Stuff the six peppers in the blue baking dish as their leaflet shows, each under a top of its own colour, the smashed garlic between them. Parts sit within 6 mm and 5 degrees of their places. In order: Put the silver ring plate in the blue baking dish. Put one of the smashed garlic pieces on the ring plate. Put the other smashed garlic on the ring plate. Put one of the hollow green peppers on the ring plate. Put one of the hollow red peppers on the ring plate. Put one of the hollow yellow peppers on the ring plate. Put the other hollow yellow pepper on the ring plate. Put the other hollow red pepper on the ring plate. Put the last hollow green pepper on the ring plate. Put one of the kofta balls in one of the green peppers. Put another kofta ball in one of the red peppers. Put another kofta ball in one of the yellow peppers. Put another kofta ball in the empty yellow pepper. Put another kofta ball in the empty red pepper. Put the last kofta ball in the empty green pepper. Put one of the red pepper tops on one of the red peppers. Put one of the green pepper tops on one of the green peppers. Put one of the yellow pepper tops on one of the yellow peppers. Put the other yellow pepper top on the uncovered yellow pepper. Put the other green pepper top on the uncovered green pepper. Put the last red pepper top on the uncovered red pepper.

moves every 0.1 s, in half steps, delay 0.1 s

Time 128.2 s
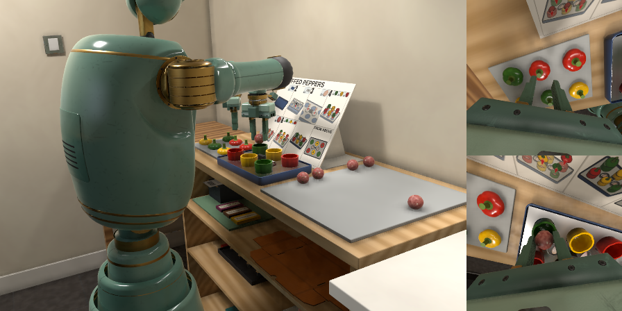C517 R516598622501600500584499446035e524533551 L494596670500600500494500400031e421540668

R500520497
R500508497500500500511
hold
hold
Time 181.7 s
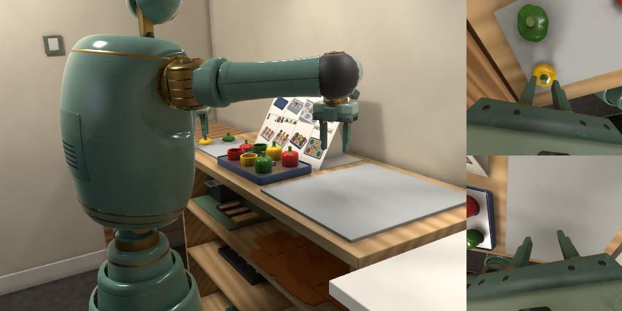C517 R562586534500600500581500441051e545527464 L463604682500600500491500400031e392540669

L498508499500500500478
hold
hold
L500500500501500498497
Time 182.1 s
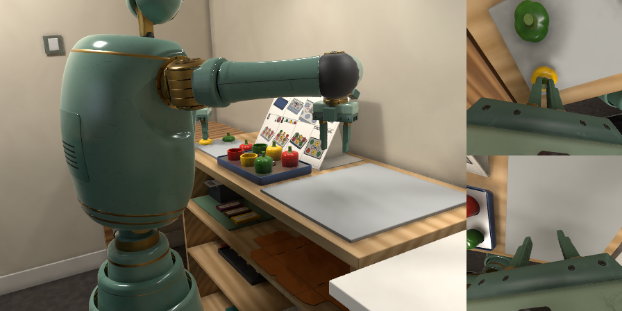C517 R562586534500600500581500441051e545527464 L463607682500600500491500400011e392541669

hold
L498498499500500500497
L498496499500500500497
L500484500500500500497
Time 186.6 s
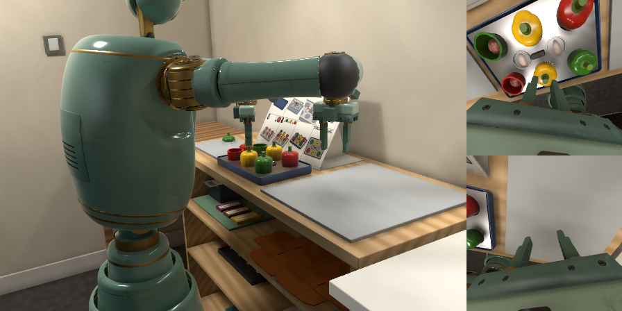C517 R562586534499600500581500441051e545528464 L505590591500600500493500400026e460533647

L480490607500494500500e429506558
L477504620500492500505
L475512621500490500500
L475514624500490500500
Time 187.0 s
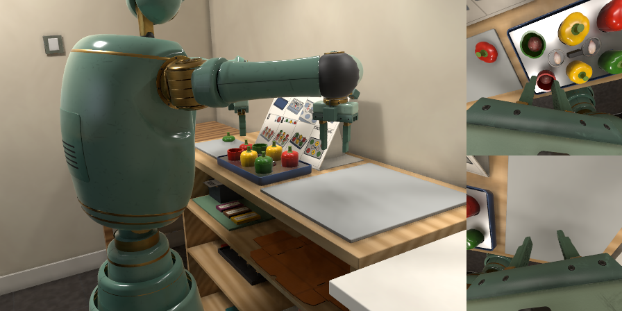C517 R562586534499600500581500441051e545527464 L500589615500600500498500400031e445533659

L475516624502490501500
L477516622502488501500
L478516624500488500500
L477516625500490500500
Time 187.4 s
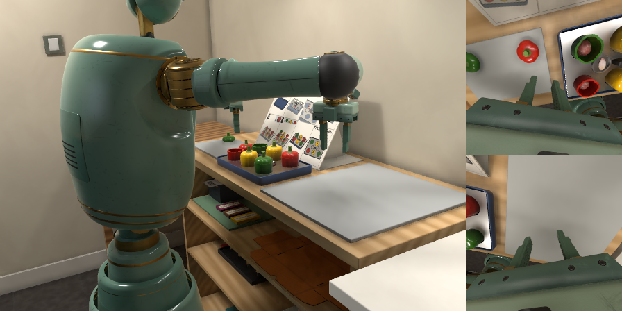C517 R562586534499600500581500441051e545527464 L495592643500600499506499400031e428536667

L475516624503490500500
L477514622503492500500
L478516624
L481516618501496498500
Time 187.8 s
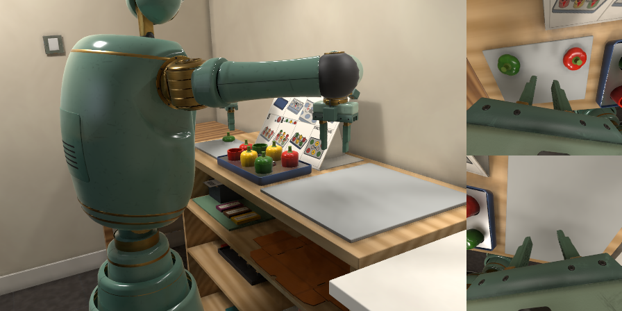C517 R562586534500600500581500441051e545527464 L490596671500600499513499401031e418538669

L483516593
L488514563503500500500
L495508533
hold
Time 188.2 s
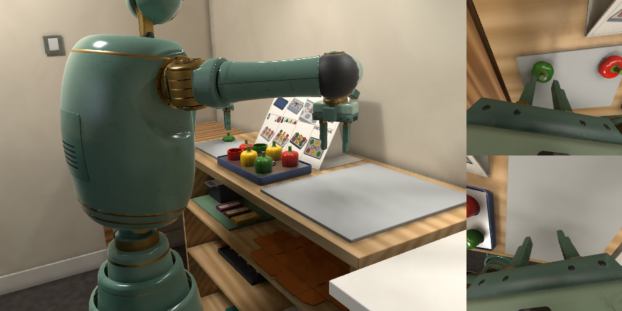C517 R562586534500600500581500441051e545527464 L486600690500600499514499401031e416541669

hold
hold
hold
hold
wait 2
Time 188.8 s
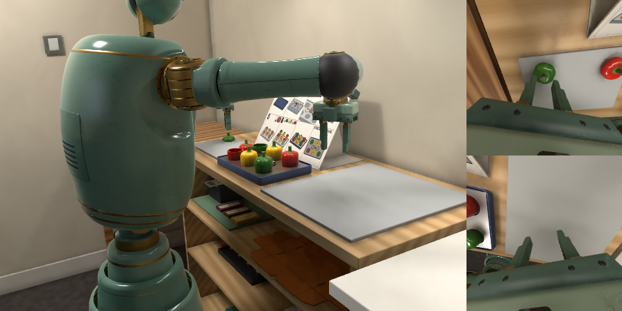C517 R562586534500600500581500441051e545527464 L486600690500600500514500401031e417541669

hold
L501508498
L501520498
L498528499
L498530499
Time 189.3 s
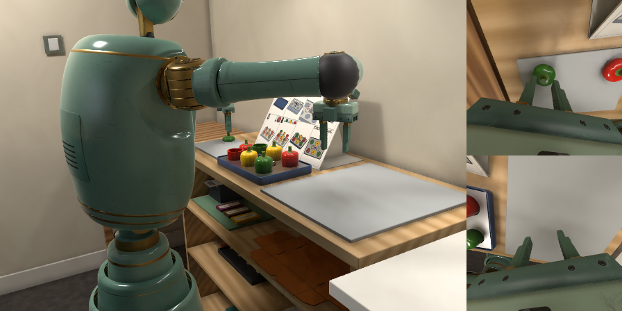C517 R562586534499600500581500441051e545527464 L487603690500600500514500401031e417542669

L499520502
L500508500500500500478
hold
hold
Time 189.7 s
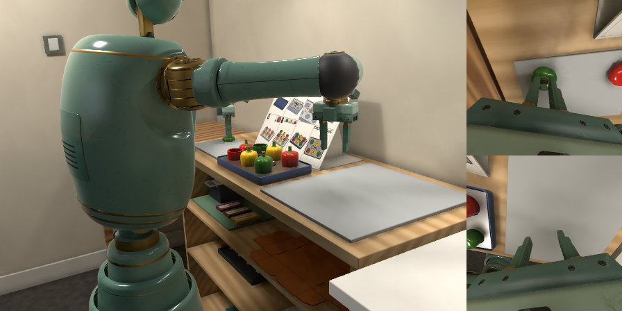C517 R562586534500600500581500441051e545527464 L487607690500600500514500401011e418544668

L498500499500500500497
hold
L498500499500500500497
L498496499500500500497
L497484500500500500497
L501468496500500500497
L513458469500500500497
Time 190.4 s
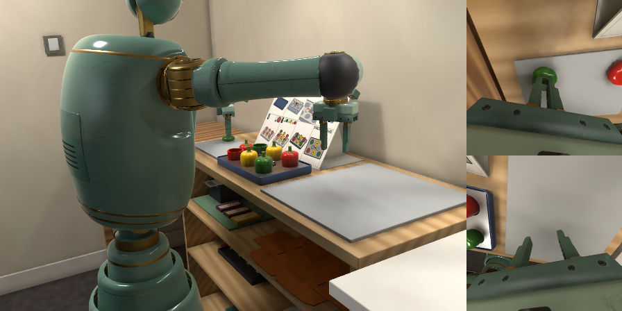C517 R562586534499600500581500441051e545527464 L487606690500600500514500401011e417543668

L525452440500502500497
L535456416500506500497
L540462405500510500497
L543468397500514500497
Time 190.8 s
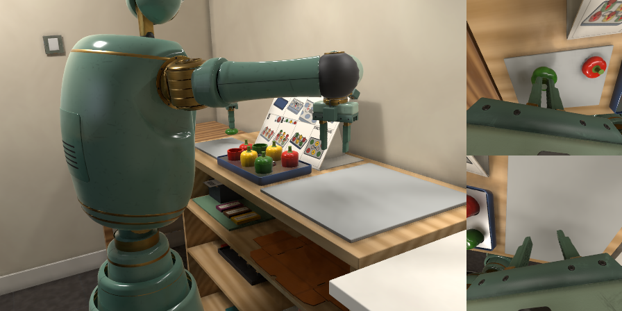C517 R562586534499600500581500441051e545527464 L492596678500600500512500401011e419539668

L543470397499516502497
L543472397499516502497
L543476397498516499497
L545478396498516499497
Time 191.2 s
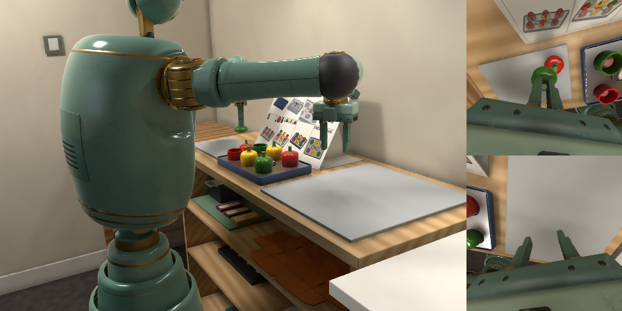C517 R562586534499600500581500441051e545527464 L501589656500600500500500400011e429536666

L543478397499514502497
L542482399500510500497
L540488405500508500497
L530496425498504499497
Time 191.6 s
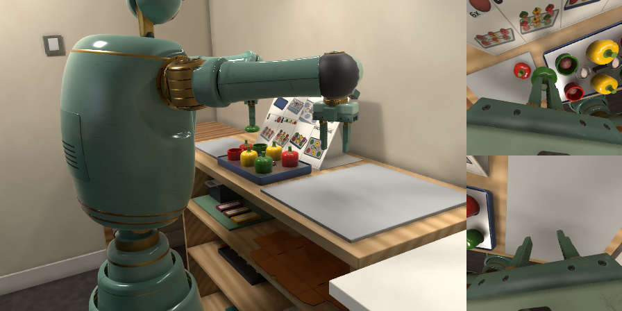C517 R562586534500600500581500441051e545527464 L511585633500600500490500400011e444533659

L520502449498502499497
L511502475498500499497
L504500493500500500497
L498500499500500500497
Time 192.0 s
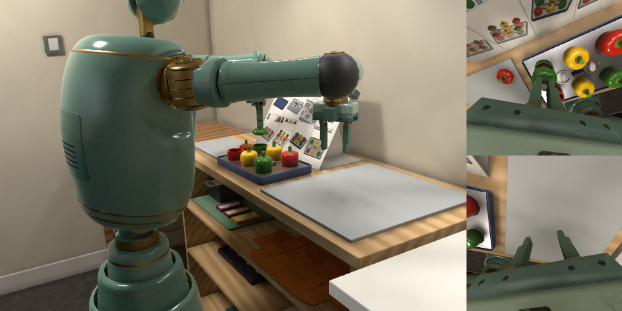C517 R562586534499600500581500441051e545527464 L516585620500600500488500401011e452532654

L497498500498500499497
L499498502498500499497
L499500502500500500497
L498502499500500500497
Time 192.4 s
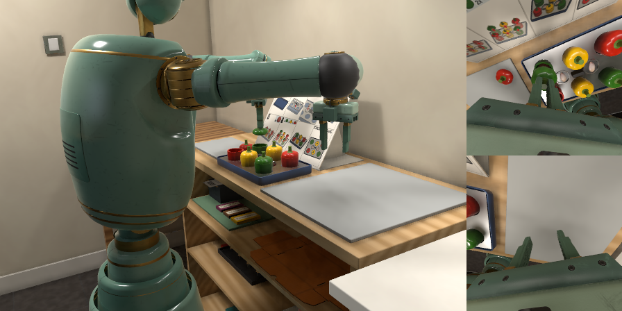C517 R562586534499600500581500441051e545527464 L516585620500600499488499401011e451532654

L497516500500502500497
L496530502500502500497
L496540502500502500497
L497542500500502500497
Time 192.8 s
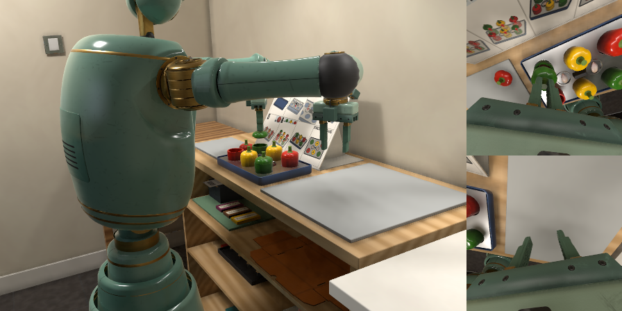C517 R562586534499600500581500441051e545527464 L516589621500600499487499401011e451534654

L497534500500500500497
L498522499501500498497
L498510499501500498497
hold
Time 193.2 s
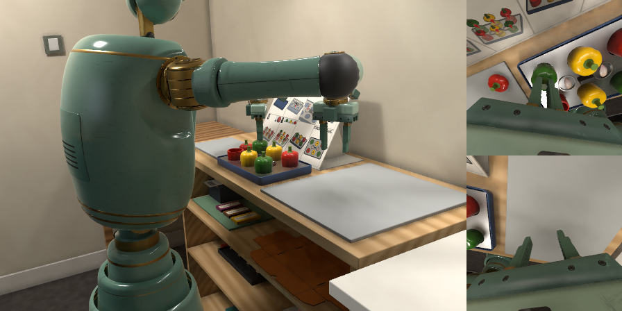C517 R562586534499600500581500441051e545527464 L516597621500600500487500401011e451539654

hold
L497500500500500500515
hold
L500500500
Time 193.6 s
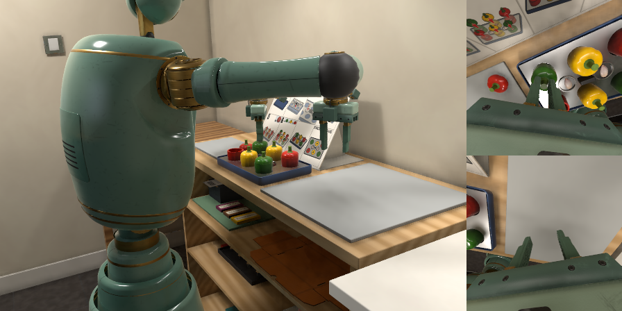C517 R562586534499600500581500441051e545527464 L516597621500600500487500401026e451539654

hold
L500494500
L498474499
L496454505
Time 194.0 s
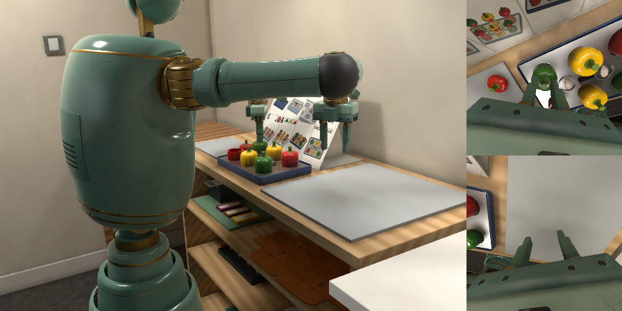C517 R562586534499600500581500441051e545527464 L516597621500600500487500401026e451539654

L487454531
L476472561499500502504
L469498582
L464520591e446524530
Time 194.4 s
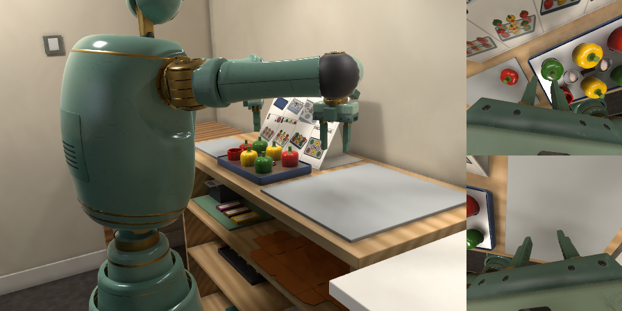C517 R562586534499600500581500441051e545527464 L513588628500600500487500401030e446534658

L465540586
L469552579502500501500
L478544560
L485526539500500500504
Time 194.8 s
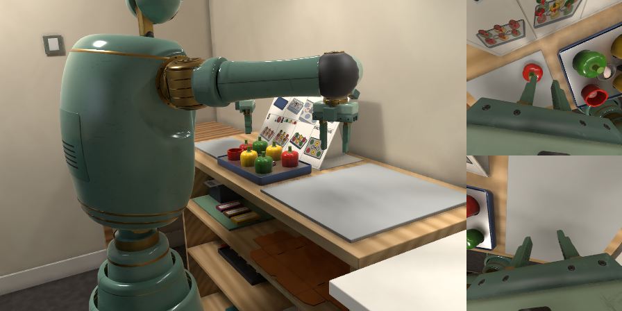C517 R562586534499600500581500441051e545527464 L506596647500600499486499401030e435541663

L490510521
L498500506501500498497
L500498500
hold
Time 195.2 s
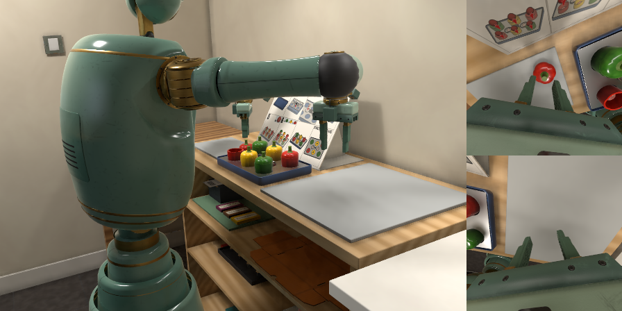C517 R562586534499600500581500441051e545527464 L504600653500600499486499401034e432543664

hold
hold
L500510497
L500520497
L501526498
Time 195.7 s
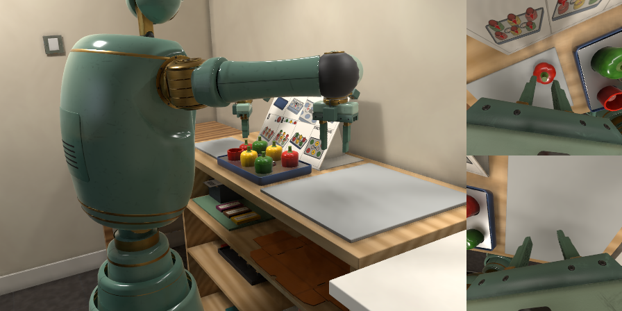C517 R562586534500600500581500441051e545527464 L504601653500600500486500401031e432543664

L500528500502500501500
L498520499
L498508499500500500478
hold
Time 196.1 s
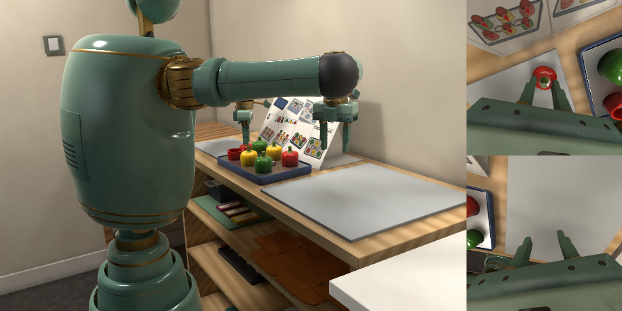C517 R562586534499600500581500441051e545527464 L504607652499600500487500401031e433546663

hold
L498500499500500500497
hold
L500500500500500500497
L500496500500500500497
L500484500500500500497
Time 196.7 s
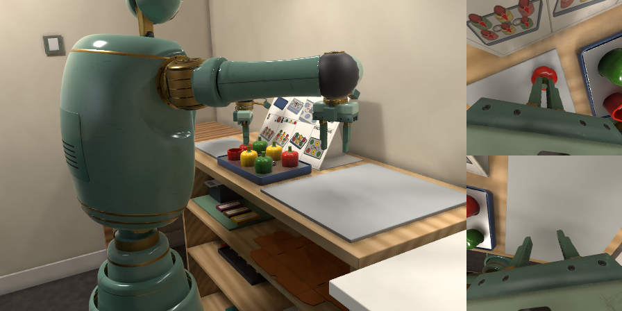C517 R562586534500600500581500441051e545527464 L504607652499600500487500401011e433546663

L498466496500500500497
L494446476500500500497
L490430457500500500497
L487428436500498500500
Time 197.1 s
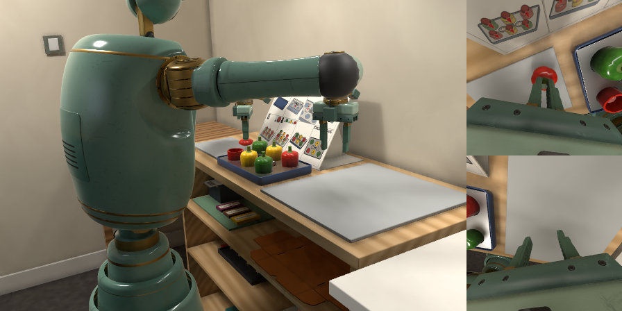C517 R562586534499600500581500441051e545527464 L504600650499600500487500401011e432542664

L482436419
L477450404499498502500
L475468394499496502500
L475484391
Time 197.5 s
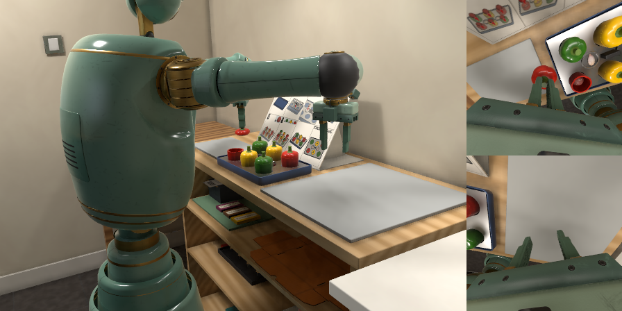C517 R562586534499600500581500441051e545527464 L500586633500600501488501401011e434533664

L476494395499498502497
L481502421499498502497
L486506446
L492504472
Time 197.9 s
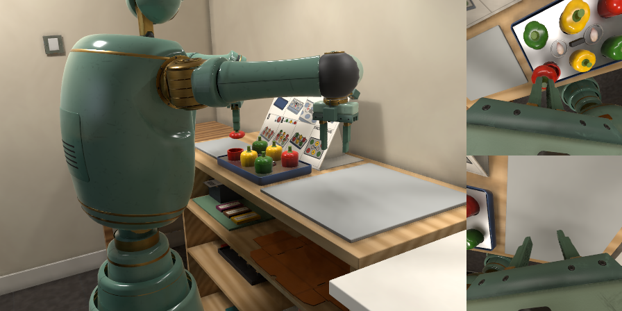C517 R562586534499600500581500441051e545527464 L496584614500600501490501401011e442529661

hold
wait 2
L500500500500500500497
L500500500500500500497
L498498499500500500497
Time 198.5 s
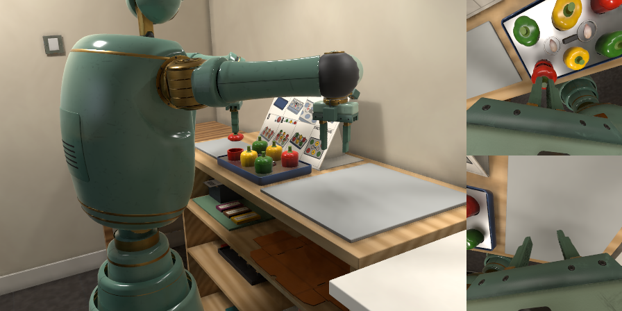C517 R562586534499600500581500441051e545527464 L495585609499600500490500401011e443529660

L498498499500500500497
L498498499500500500497
L500500500500500500497
L500502500500500500497
L497514500500502500497
L494526500500506500497
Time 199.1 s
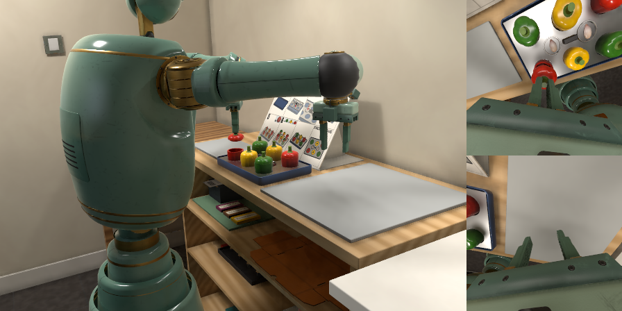C517 R562586534499600500581500441051e545527464 L495585609499600500490500401011e443529660

L494536500500504500497
L496540502500502500497e496538502
L497532500500502497497
L498520499500500497497
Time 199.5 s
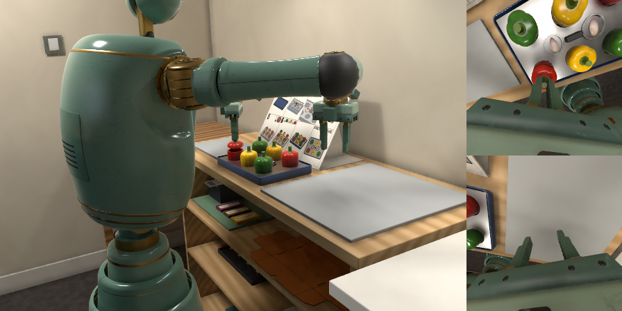C517 R562586534500600500581500441051e545527464 L494593609499600500487500401011e443535660

L498508499500500500497
L500502500500500500497
hold
L499500502500500500497
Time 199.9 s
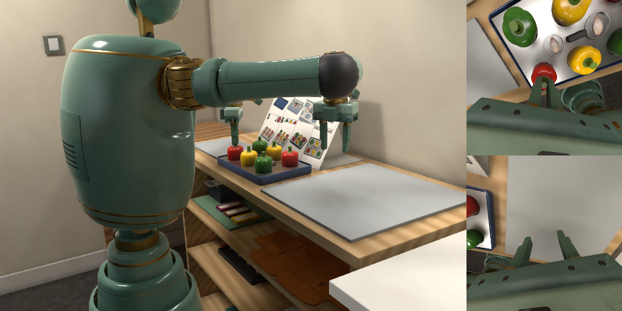C517 R562586534500600500581500441051e545527464 L494596609500600500487500401011e442538660

L497500500500500500497
L498500499500500500515
hold
hold
hold
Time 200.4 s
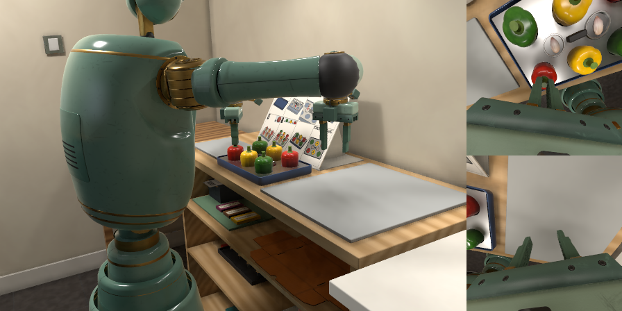C517 R562586534499600500581500441051e545527464 L494596609500600500487500401011e442538660

hold
L500500500
L500496500
L500476500
L499458507
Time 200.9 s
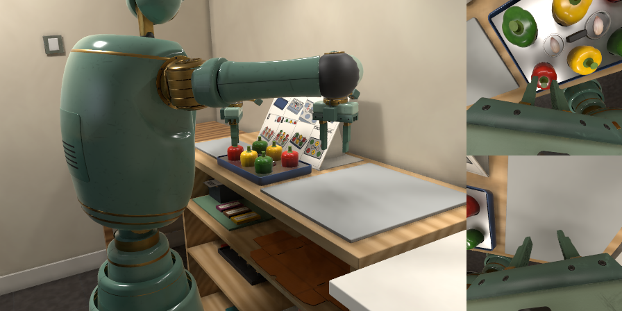C517 R562586534499600500581500441051e545527464 L494596609500600500487500401026e442538660

L499458541
L499468581500500500509
L500478608
L501488619500500500510
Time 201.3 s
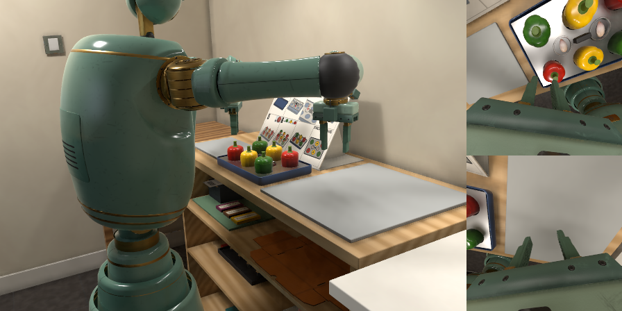C517 R562586534499600500581500441051e545527464 L494587618500600500487500401035e436532663

L502490623
L501492625503500500505
L501494625
L499498621
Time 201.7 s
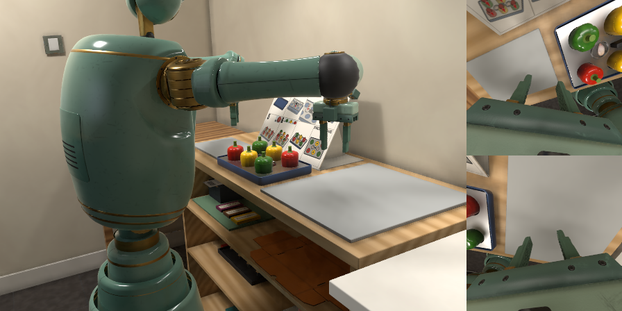C517 R562586534500600500581500441051e545527464 L494585646500600500487500401050e425533668

L500504598
L501508567
L501504533
L501500508
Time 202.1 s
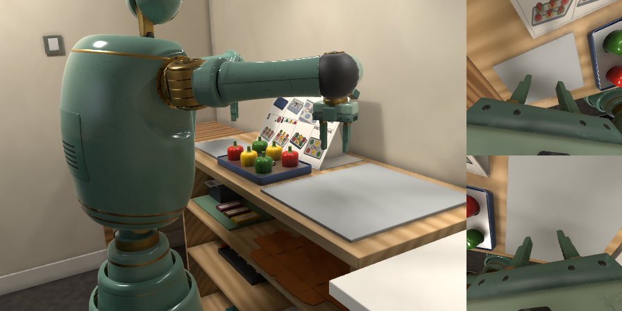C517 R562586534500600500581500441051e545527464 L494586667500600500487500401050e422534668

hold
hold
hold
hold
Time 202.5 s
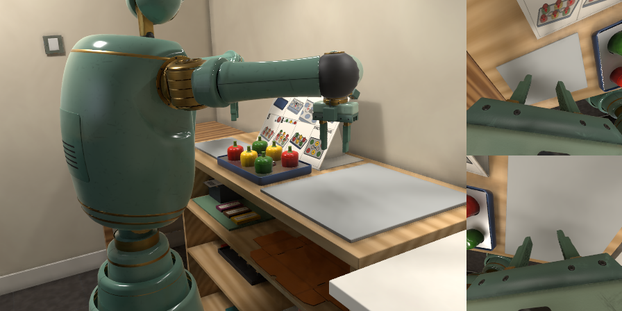C517 R562586534500600500581500441051e545527464 L494586668500600500487500401050e422535668

hold
hold
hold
hold
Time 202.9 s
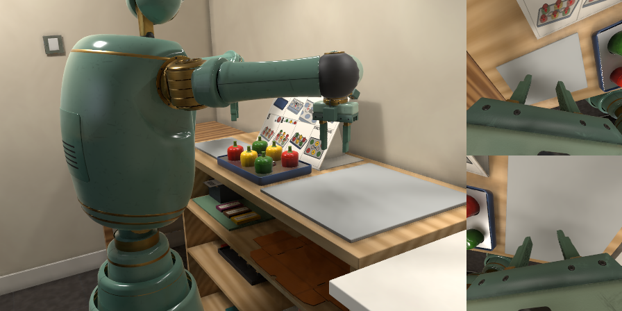C517 R562586534499600500581500441051e545527464 L494586668500600501487501401050e422535668

hold
hold
hold
hold
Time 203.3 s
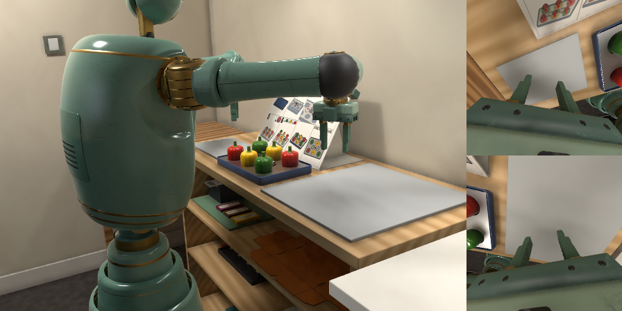C517 R562586534499600500581500441051e545527464 L494586668500600501487501401050e422535668

done
